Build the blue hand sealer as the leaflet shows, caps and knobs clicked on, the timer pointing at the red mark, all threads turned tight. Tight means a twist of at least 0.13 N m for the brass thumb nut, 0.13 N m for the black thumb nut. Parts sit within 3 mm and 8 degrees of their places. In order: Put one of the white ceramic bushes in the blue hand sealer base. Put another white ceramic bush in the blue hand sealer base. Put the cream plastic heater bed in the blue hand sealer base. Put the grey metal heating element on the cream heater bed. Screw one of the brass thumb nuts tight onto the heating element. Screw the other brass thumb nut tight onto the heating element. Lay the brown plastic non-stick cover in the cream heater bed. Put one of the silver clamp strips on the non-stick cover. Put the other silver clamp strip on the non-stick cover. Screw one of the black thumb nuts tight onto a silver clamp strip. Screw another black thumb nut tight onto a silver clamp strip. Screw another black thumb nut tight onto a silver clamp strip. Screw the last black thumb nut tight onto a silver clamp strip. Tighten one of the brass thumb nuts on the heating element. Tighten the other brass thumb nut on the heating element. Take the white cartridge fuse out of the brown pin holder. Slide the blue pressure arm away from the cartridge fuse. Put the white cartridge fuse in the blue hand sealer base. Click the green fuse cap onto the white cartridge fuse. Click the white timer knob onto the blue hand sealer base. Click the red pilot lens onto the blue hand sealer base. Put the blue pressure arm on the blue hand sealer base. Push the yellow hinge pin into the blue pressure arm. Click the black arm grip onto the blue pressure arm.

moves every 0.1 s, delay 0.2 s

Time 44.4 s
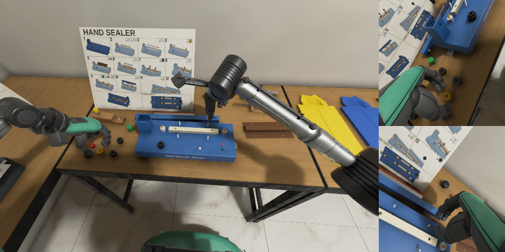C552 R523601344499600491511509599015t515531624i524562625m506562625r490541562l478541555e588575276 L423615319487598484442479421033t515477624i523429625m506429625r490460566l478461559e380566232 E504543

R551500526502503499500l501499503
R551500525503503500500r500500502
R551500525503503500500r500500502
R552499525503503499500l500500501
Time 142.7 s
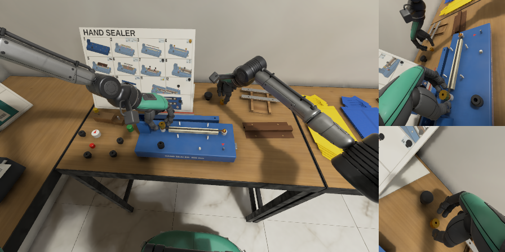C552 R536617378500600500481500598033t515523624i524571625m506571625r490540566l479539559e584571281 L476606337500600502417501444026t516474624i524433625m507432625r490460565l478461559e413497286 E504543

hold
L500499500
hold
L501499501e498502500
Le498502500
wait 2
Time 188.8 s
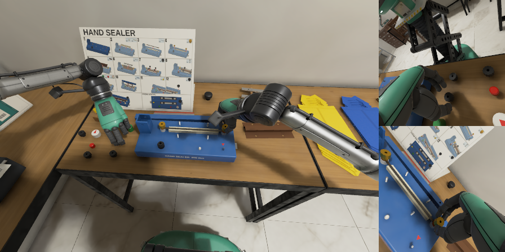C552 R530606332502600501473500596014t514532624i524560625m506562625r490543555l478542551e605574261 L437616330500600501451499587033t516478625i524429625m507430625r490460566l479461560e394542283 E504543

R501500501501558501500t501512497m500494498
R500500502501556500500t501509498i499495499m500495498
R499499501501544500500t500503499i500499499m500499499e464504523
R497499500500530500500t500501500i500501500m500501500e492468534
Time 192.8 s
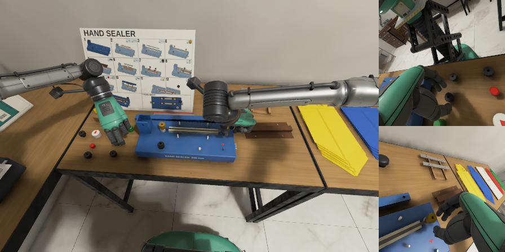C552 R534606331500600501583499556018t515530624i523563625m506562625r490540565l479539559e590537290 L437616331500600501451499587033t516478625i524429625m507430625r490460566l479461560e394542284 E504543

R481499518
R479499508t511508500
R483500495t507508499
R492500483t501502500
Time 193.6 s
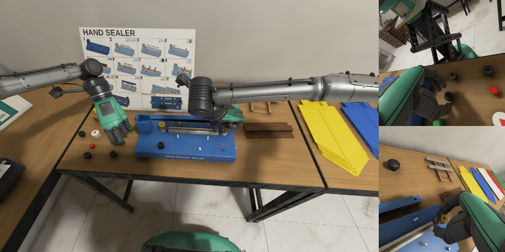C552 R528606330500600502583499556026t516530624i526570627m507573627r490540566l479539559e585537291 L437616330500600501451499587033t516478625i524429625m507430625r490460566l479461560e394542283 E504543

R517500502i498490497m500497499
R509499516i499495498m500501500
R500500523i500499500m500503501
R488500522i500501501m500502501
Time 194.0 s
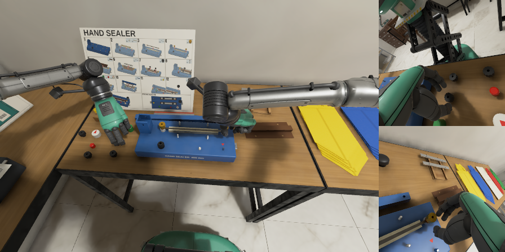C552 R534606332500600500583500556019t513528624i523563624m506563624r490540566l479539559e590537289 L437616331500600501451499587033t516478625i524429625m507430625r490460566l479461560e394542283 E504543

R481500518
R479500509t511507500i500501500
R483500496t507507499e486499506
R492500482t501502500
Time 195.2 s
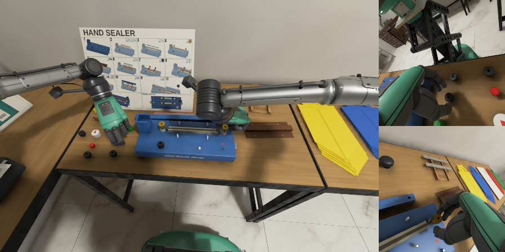C552 R530606332500600501583499556019t515529624i524564625m506563625r490540566l479539559e587538291 L437616330500600501451499587033t516478625i524429625m507430625r490460566l479461560e394542283 E504543

hold
R501499500
R506498504i500498499
R510497510e505494498
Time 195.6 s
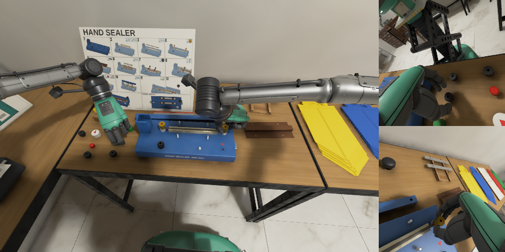C552 R530606332500600501583499556019t515529624i523562625m506564625r490540566l479539559e587538291 L437616330500600501451499587033t516478625i524429625m507430625r490460566l479461560e394542283 E504543

R501497514i500501500
R489498514t501506499i500503501
R482499506t502510499i500503501
R483500494
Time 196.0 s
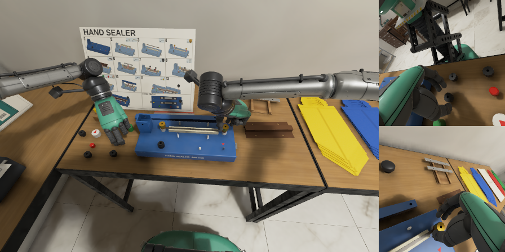C552 R530606337500600500583500556022t514526625i523562625m506564626r490540566l479539559e585537292 L437616330500600501451499587033t516478625i524429625m507430625r490460566l479461560e394542283 E504543

R491499483t500501500
R502499476t500499500
R512501475m499495498
R518502479m499487496e518496492
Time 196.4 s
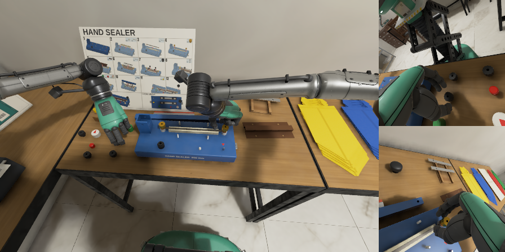C552 R526605332500600501583499556024t515530624i523564625m508575628r490540566l479539559e584537292 L437616330500600501451499587033t516478625i524429625m507430625r490460566l479461560e395542283 E504543

R520502489m499486496
R517500502i498490498m500496499
R509499516m500501500
R499500523i500499500m500503501
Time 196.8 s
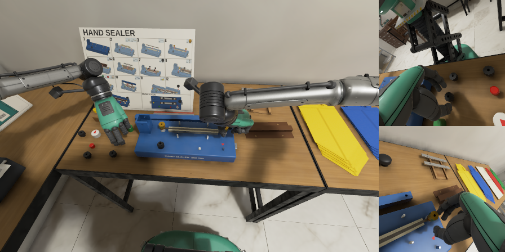C552 R533606329500600501583499556018t515530624i523564626m506561624r490540566l479539559e590536290 L437616331500600501451499587033t516478625i524429625m507430625r490460566l479461560e394542284 E504543

R488500522i500501500
R481500518
R480500509t511508500
R483500495t505507499
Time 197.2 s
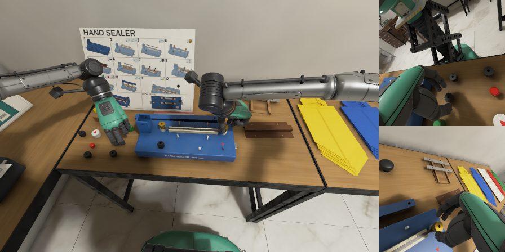C552 R530606336500600500583500556024t512525625i523564625m506564625r490540566l479539559e585537292 L437616331500600501451499587033t516478625i524429625m507430625r490460566l479461560e394542284 E504543

R492499482t501502500
R501499476t499500500e506498498
R512501475e514497494
R518501479t499499500m499487497
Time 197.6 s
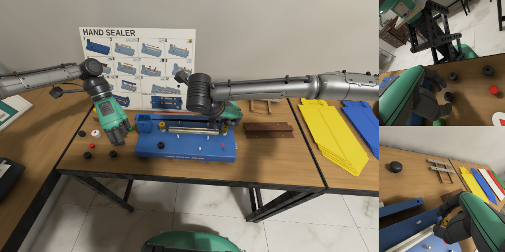C552 R526605332500600501583499556024t516530624i523564625m507575628r490540566l479539559e583537292 L437616330500600501451499587033t516478625i524429625m507430625r490460566l479461560e394542283 E504543

R520501489m500487496
R517501502i498490498m500496499
R509500516m500501500
R499500523i500499500
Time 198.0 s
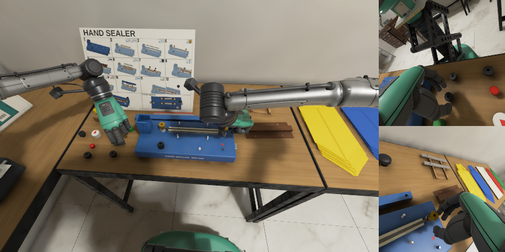C552 R533606329500600501583499556018t515530624i523564625m506562624r490540566l479539559e590537290 L437616331500600501451499587033t516478625i524429625m507430625r490460566l479461560e394542284 E504543

R488500522i500501501m500502501
R481499518
R480500509t510509499i500501500e480499509
R483501495t505507499
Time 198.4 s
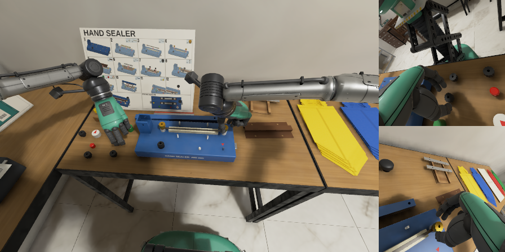C552 R529606337500600500583500556022t514527625i523564626m506564626r490540566l479539559e585538292 L437616331500600501451499587033t516478625i524429625m507430625r490460566l479461560e395542283 E504543

R491500483t501502500
R501498476t499499500
R512500475m499495498
R518501479t499499500m498487496
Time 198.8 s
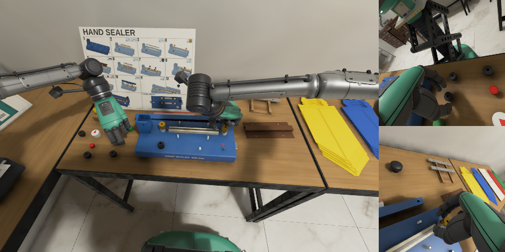C552 R526606332500600501583499556024t516530624i524564625m508575628r490540566l479539559e583537292 L437616330500600501451499587033t516478625i524429625m507430625r490460566l479461560e394542283 E504543

R520501489m499487496
R517500502i498490498m500496499
R509499516i499495499m500501500
R499500523i500499500m500503501e492496504
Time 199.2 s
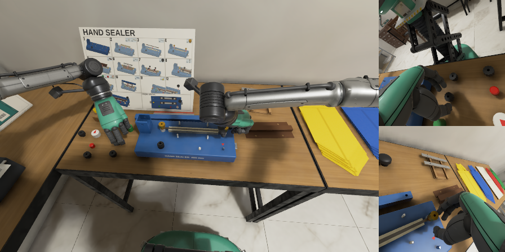C552 R533606329500600501583499556019t515529624i524564625m506562624r490540566l479539559e590537289 L437616331500600501451499587033t516478625i524429625m507430625r490460566l479461560e394542283 E504543

R488500522i500501500
R481499518t506504500
R480500508t511509500i500501500
R483501495
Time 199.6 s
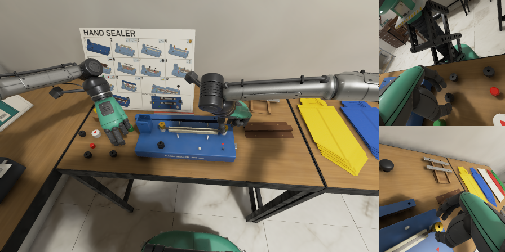C552 R530606337500600500583500556024t512524625i523564625m506564625r490540566l479539559e585537292 L437616331500600501451499587033t516478625i524429625m507430625r490460566l479461560e394542284 E504543

R491500483t501501500
R501499476t499499500
R512501475t498499500m500495499
R517502480t499496500i500503501m499491497e519497492
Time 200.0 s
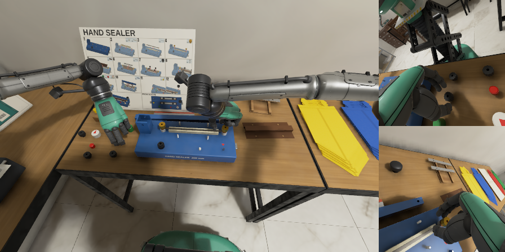C552 R526606332500600501583499556025t516530625i523564625m508575628r490540566l479539559e583538292 L437616330500600501451499587033t516478625i524429625m507430625r490460566l479461560e395542283 E504543

R511502495i498499499m499490496
R501501511i498495499m499499499
R497501514i499496499m500501500
Rm500502501
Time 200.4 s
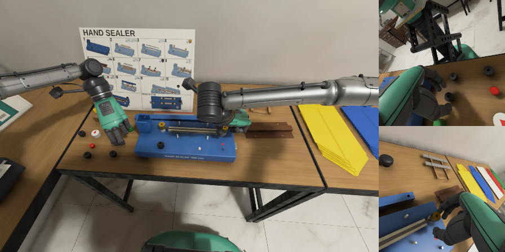C552 R530607331500600501583499556026t515526624i524569626m506565624r490540566l479539559e587537291 L437616331500600501451499587033t516478625i524429625m507430625r490460566l479461560e394542284 E504543

Ri500499500
Ri500501500m500501500
Rm500501500
hold
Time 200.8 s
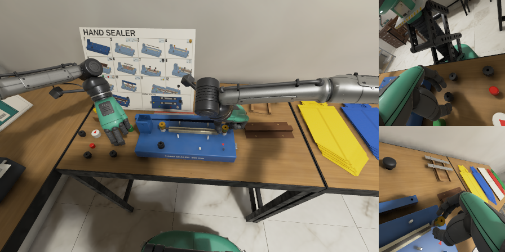C552 R530607332500600501583500556026t515526625i523567625m506567625r490540566l479539559e586537291 L437616330500600501451499587033t516478625i524429625m507430625r490460566l479461560e394542283 E504543

hold
R502500501
R502500501500489500500
R501499500500470500500e521489490
R500499499500455500500
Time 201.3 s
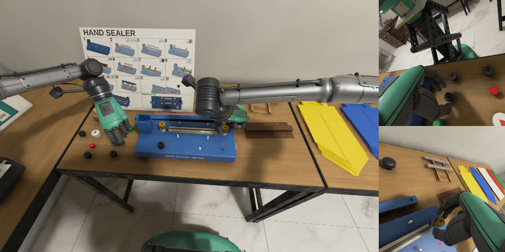C552 R530607332500600500580500560027t515526625i523568625m506568625r490540566l479539559e588537291 L437616330500600501451499587033t516478625i524429625m507430625r490460566l479461560e395542283 E504543

R500499499500449500500e537486477
R500500499500448500500
R500500499501448500500e536491471
R500500499501449500500
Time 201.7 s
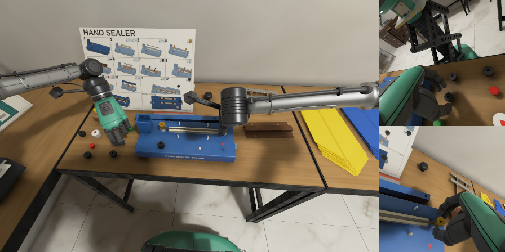C552 R530607332501600500524500597027t515526625i523568625m506568625r490540566l479539559e601532282 L437616331500600501451499587033t516478625i524429625m507430625r490460566l479461560e394542283 E504543

R500500500500449501500
R501500500500453501500e517489481
R501500500500460501500e506482491
R501499501500465501500
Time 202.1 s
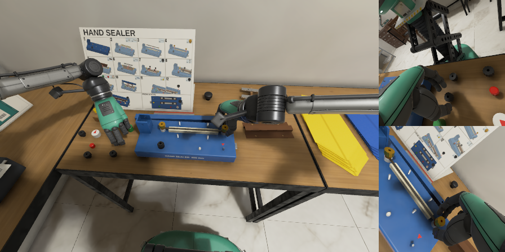C552 R530607332501600500448500586027t515526625i523568625m506568625r490540566l479539559e611528273 L437616330500600501451499587033t516478625i524429625m507430625r490460566l479461560e394542283 E504543

R501498502500468501500
R501499502500470500500e500504501
R500499501501470500500e503522500
R500500500500469500500t500503500i500498500m500498500e503534500
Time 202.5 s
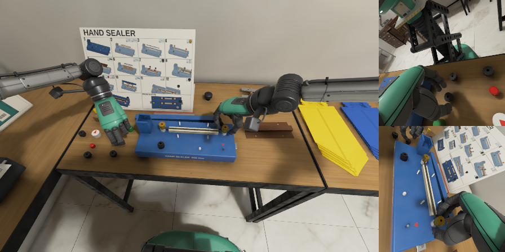C552 R531607332501600500419501559027t515526625i523568625m506568625r490540566l479539559e611524272 L437616330500600501451499587033t516478625i524429625m507430625r490460566l479461560e395542283 E504543

R501500500500463500500t500506500i500495500m500495500e498538504
R501500499500458500500
R499500499500481501500t500505500i500495500m500495500
R499499501500516500500t500501500i500499500m500499500
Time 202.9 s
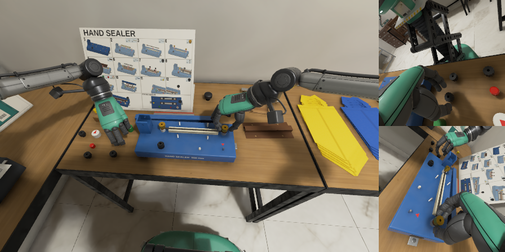C552 R531607332501600500401501511018t515531625i523565626m506564625r490540566l479539559e610538274 L437616330500600501451499587033t516478625i524429625m507430625r490460566l479461560e394542283 E504543

R501500499500538499500t500506498i500498499m500499499r500500499l500500499
R500499498501540500500t501510496i500496498m500497498r500500497l501500497
R499499498500538501500t501510497i499494498m500496498
R499500499500537501500m500494498r500500497l501501497
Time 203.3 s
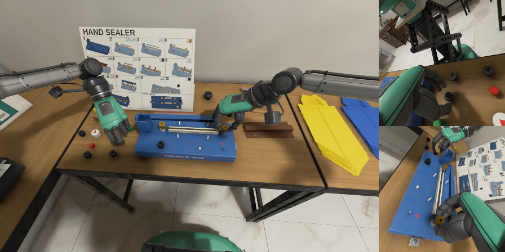C552 R531607332502600500411501546015t514533624i524564625m506563625r490540565l479539558e613534271 L437616330500600501451499587033t516478625i524429625m507430625r490460566l479461560e394542283 E504543

R499499499500538500500t503509498r500500497
R499499499500540500500l500500498
R499499500500544500500r500500497l500500498
R499499500500550500500
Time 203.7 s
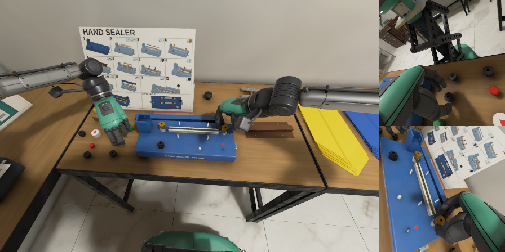C552 R531607332501600499448501585015t514533624i524563625m506562625r491540561l479540555e614534270 L437616330500600501451499587033t516478625i524429625m507430625r490460566l479461560e394542283 E504543

R499499500500556499500r500500497l500501498e473510528
R499499501500559499500
R499498501500559499500t505510497m500497499r499501498l500501498e457510534
R499498501500559499500
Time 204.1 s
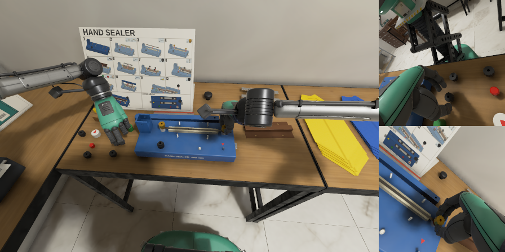C552 R530607332500600500521500598014t512532624i524562625m506560624r491540558l479540552e604539280 L437616331500600501451499587033t516478625i524429625m507430625r490460566l479461560e394542283 E504543

R499498501500560499500e453510527
R499499501499560499500t507512497r500501499l500501499e453496525
R499499502499559499500t505508498i500498499m500499499e454481522
R500499502499559499500t502502500i500499500m500499500l500500501e456475518
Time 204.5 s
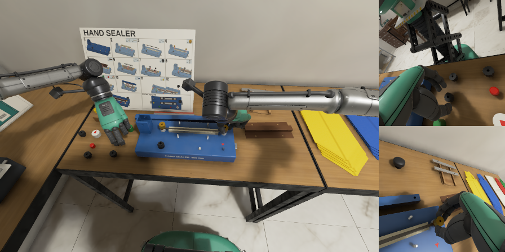C552 R530607332499600500586500550014t511532624i523562625m506560624r490541557l478541551e586542291 L437616331500600501451499587033t516478625i524429625m507430625r490460566l479461560e394542284 E504543

R500499501499553499500t500499500i500501500m500501500r500499501l500499501e465477511
R500499500499532500500t501499500i500502500
R500499499499512500500t501498499i500503500m500501499
Rt500497500i500504500m500501499
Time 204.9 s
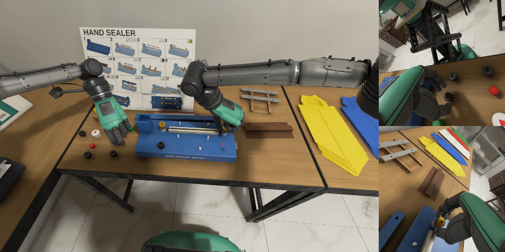C552 R530607333500600501599500485018t512530624i524562625m507564625r490541557l478541552e573534296 L437616331500600501451499587033t516478625i524429625m507430625r490460566l479461560e395542283 E504543

Rt500497500m500503500
Rt500497500r500500501
R500500500500499500500t502498500r500500502l501498503
R500500500500485500500i500501500m500502500r500501504l501498506e502483499
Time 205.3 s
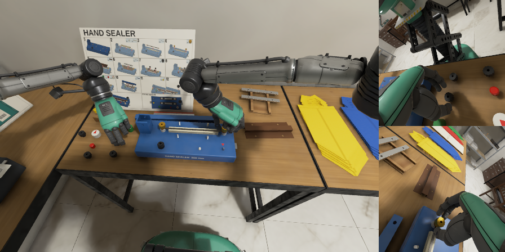C552 R530607333501600500599500483024t512526624i524566625m507566625r490541558l478541552e573534296 L437616331500600501451499587033t516478625i524429625m507430625r490460566l479461560e395542283 E504543

R500499499500465500500i500501501r500500504e508473497
R500498499500453500500i500501501
R500499498500449500500t501500500r500500502l500500502
R501500499500449500500r500500502
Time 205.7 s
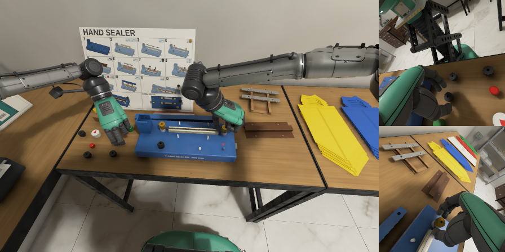C552 R530607332500600501597500524027t514526624i524567625m507568625r490541562l479539557e576526294 L437616330500600501451499587033t516478625i524429625m507430625r490460566l479461560e395542283 E504543

R501500499500449500500r500500502l500500502
R500500499500449500500r500500502e534487482
R500499499500449500500
R500499500500449500500r500499501e536491476
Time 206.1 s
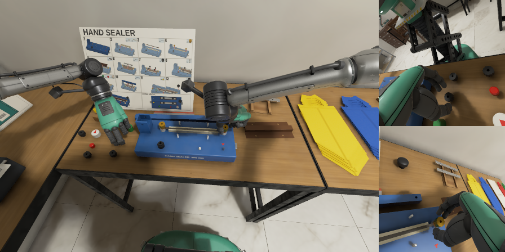C552 R530607332500600500556500583027t515526624i524567626m507568625r490541565l478539560e589521289 L437616330500600501451499587033t516478625i524429625m507430625r490460566l479461560e394542283 E504543

R500500500500449500500
R500500500500448501500e539509471
R501500500500449501500i500498500
R502500500501456501500t500504501i500495500m500496501
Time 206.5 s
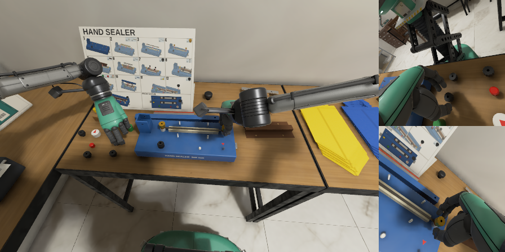C552 R530607332501600499485501599027t515526624i524567626m507568625r490540566l478539560e604520278 L437616330500600501451499587033t516478625i524429625m507430625r490460566l479461560e394542283 E504543

R501499501501465501500i500495500
R501500501500471501500t500505500i500494500m500495500e493477499 Le500500499
R501500501500476500500t500506500i500499500m500499500
R501499501500495500500t500506499i500497499m500497499l501500499e497494501
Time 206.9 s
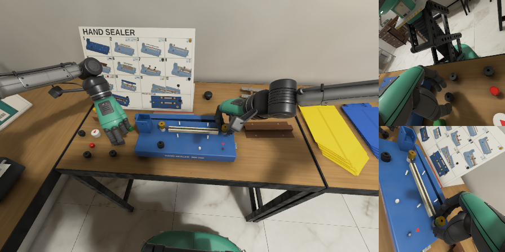C552 R530607332501600500436500577019t515529625i524562626m507564626r490540566l478539560e607516274 L437616330500600501451499587033t516478625i524429625m507430625r490460566l479461560e394542283 E504543

R500500500499514500500t501512496i499494497m499494497r500501498l501501498e510520497 L500500499e500500500
R501500500500525500500t501515495i499493498m499493497r500500497l501500497e514532496 Le500498500
R501499501500531500500i499494498r500500497l501500497
R501499501501541500500t503513496i499493498m500491497r500500497
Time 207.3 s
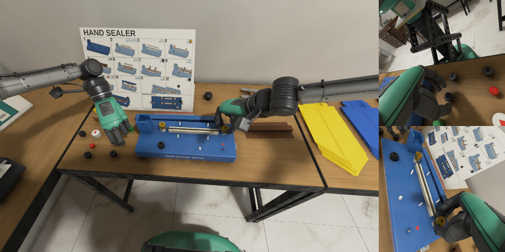C552 R530608332501600499443501582014t514533624i524561625m506564625r490540564l479539558e609520274 L437616330500600501451499587033t516478625i524429625m507430625r490460566l479461560e394542283 E504543

R500499501501548500500t504515495i498491497m500490496r500500497l500500497
R500499501500551500500t504513495m500492497r500500497e474508525
R501499501500551500500t506513496i498492498r500500497l500500498
R500499501500552499500t507516495i497491497r500501497l500501498e464506528
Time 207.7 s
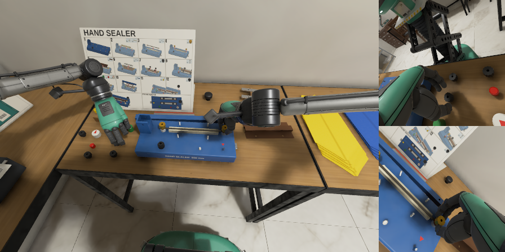C552 R530607332500600500503500600013t511533624i525560625m506561625r490540560l479539554e604527279 L437616330500600501451499587033t516478625i524429625m507430625r490460566l479461560e394542283 E504543

R500498501500552499500t508519494i497491497m500493497
R499498501500551499500t510521493i497489496l500501498e458505524
R499498501500551500500t512521493r499501499l500501499
R498498502500552500500t513520493i498488496m500497499l500501499e466510515
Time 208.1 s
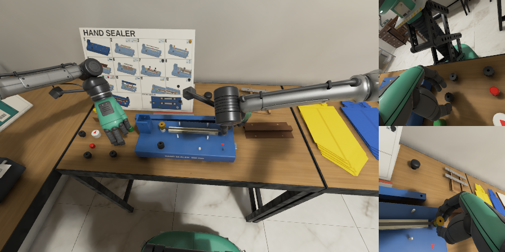C552 R530607332500600500569500573010t508534623i524560625m506558623r491541557l479540552e589530290 L437616331500600501451499587033t516478625i524429625m507430625r490460566l479461560e394542283 E504543

R498498502499544500500t514521493m500496499r499501499l500501499
R499498502499525500500
R499499503500509500500t517519493i498487495m499495498r500502499
Rt518517494m499496498
